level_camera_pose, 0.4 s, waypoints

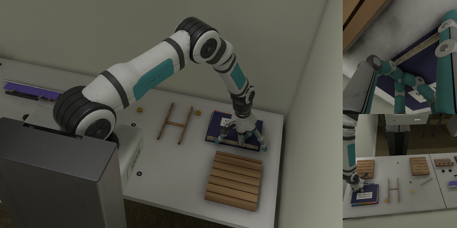R 316 1100 1001, 17 99 -1, 33 -5 94, 1, tips 0 -6 132, 99 -33 140, 6 8 133, -6 7 133, -89 -29 145. Base. Camera 1135, 2 69 72, 100 -2 0
R579775500517599499533495594001t500500500i500500500m500500500r500500500l500500500 B500500500

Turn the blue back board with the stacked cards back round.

R579775500517598499533495594004t500497500i501500499m501501500r500501500l499500500
